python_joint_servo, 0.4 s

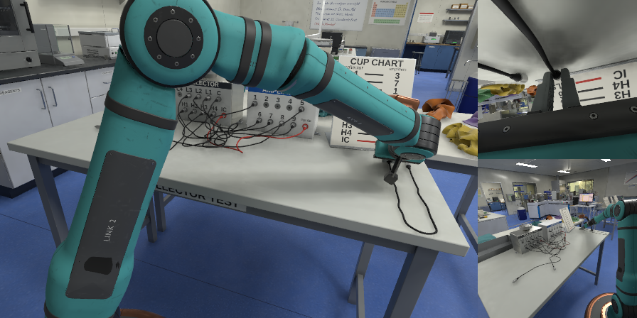R joints 54 16 99 63 46 -92, 672 -588 22, 81 -2 -59, 2 100 -1, 12. Camera -182 -386 364, 86 26 -43, 30 -95 3
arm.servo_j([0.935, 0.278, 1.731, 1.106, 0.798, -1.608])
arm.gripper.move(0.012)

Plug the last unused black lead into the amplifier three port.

arm.servo_j([0.888, 0.183, 1.738, 1.028, 0.802, -1.470])
arm.gripper.move(0.000)
